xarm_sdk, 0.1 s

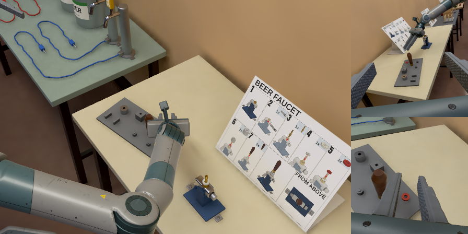R 716 -157 122, 45 70 -55, 84 -54 0, 30. L 408 357 329, 43 -89 -15, -90 -42 -9, 128. Base. Camera 143 -991 1209, 40 55 -73, 81 -59 0
right.set_servo_cartesian([715.7, -157.3, 122.2, 180.0, -56.6, 57.5])
right.set_gripper_position(201)
left.set_servo_cartesian([408.0, 356.9, 328.9, -149.2, -79.6, -95.3])
left.set_gripper_position(850)
base.move(0.0, 0.0, 0.0)

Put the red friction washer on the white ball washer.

right.set_servo_cartesian([721.0, -151.3, 80.1, 179.8, -56.7, 57.6])
left.set_servo_cartesian([408.2, 356.8, 328.9, -149.0, -79.6, -95.5])
